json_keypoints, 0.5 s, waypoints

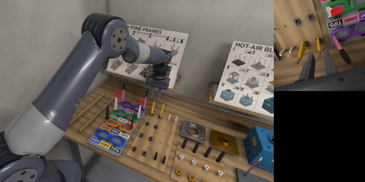R 432 -462 127, 1 0 -100, 56 83 0, 22. Camera -154 -221 568, 81 -19 -55, -18 -98 8
{"arm": {"points": [431.6, -461.6, 247.1, 420.4, -479.6, 127.1, 444.0, -444.4, 127.1]}}

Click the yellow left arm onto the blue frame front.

{"arm": {"points": [430.8, -461.5, 205.1, 420.4, -479.6, 85.0, 444.1, -444.4, 85.1]}}
